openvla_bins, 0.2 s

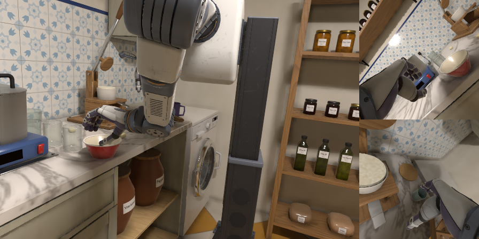R -219 -162 1359, -7 97 21, -19 -22 96, 96, tips 15 -12 123, 21 106 124, 4 106 125, -13 107 122, -28 104 102. L -233 44 737, -69 63 35, 54 77 -34, 36, tips 15 -21 124, 21 -72 126, 4 -72 125, -12 -73 122, -27 -75 110. Camera 1216, 7 -97 -21

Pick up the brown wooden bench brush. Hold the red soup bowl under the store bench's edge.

128 128 128 128 128 128 255 128 128 128 128 128 128 128 128 128 128 128 128 128 128 128 142 128 135 132 143 127 96 128 128 128 128 128 128 128 128 128 128 128 128 128 128 128
